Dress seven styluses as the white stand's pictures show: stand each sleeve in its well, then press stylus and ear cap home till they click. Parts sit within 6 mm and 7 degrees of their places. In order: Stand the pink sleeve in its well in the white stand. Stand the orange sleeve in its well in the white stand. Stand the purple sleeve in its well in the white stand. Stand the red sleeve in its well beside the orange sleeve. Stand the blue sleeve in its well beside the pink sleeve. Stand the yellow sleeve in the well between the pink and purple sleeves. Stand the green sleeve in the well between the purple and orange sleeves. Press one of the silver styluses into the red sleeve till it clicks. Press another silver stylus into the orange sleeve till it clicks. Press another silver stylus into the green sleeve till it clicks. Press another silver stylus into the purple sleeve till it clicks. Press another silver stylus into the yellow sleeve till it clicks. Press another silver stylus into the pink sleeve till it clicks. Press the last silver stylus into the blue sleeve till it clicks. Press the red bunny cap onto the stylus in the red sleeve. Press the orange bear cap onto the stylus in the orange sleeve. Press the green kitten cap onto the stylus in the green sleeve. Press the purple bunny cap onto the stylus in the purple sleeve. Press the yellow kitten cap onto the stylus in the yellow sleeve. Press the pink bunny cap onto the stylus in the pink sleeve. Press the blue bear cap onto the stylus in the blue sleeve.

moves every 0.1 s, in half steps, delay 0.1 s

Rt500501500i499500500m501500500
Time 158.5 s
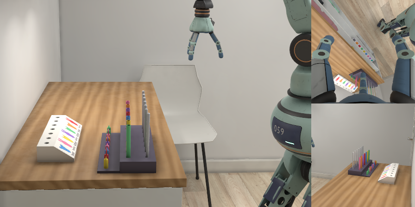C515 R543578733501600499548499412142t500418647i571541647m429541647e602472687

R501500490t500512500i490494500m510494500
R502500473
R502502447500502500500t500511500i491495500m509495500
R504504419500506500500t500507499i491495499m509495499
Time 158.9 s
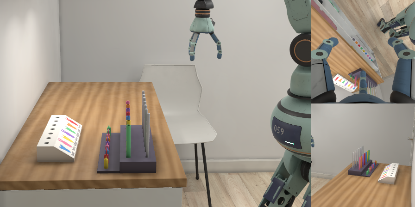C515 R543578729501600500548499412126t500429647i562535647m438535647e603472685

R506504402500508500500t500506500i491495500m509495500
R505504396500512500500t500505500i491495500m509495500
R504504392498516500500t500506500i490494500m510494500
R504506392498518500500t500507500i490494500m510494500
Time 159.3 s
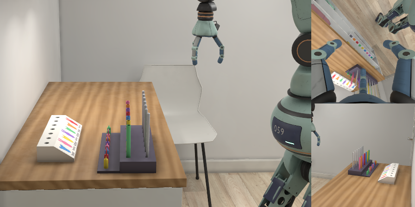C515 R545579708501600501541500409107t500436647i552530647m448530647e609469677

R507506394498520500500t500508500i490494500m510494500
R506504392498522500500t500508500i490494500m510494500
R506504392498524500500t500508500i490494500m510494500
R504506392498524500500t500508500i490494500m510494500
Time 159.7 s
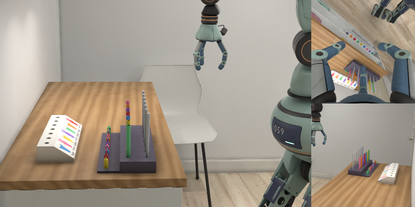C515 R547580681500600501524501403079t500447647i539522647m461522647e617468671

R504506392496522501500t500508500i489494500m511494500
R504506392496522501500t500511500i489494500m511494500
R505506394498522500500t500512500i489494500m511494500
R504506390498520500500t500512500i495497500m505497500
